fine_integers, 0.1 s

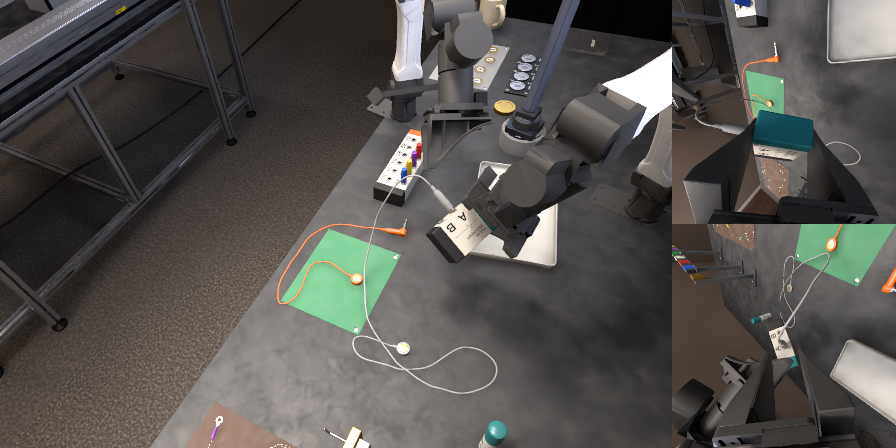R 417 -17 246, 59 43 -68, -50 -47 -73, 34. L 418 88 187, 20 -56 -81, 3 83 -56, 65. Camera 943 268 792, -46 -46 -76, -63 77 -8
41720,-1656,24564,-21630,9914,-5041,3365,41764,8788,18703,-444,28042,-8669,6470

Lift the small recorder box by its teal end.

41763,-1573,24674,-21593,9921,-5044,3365,41482,8797,18558,-388,28209,-8801,5470
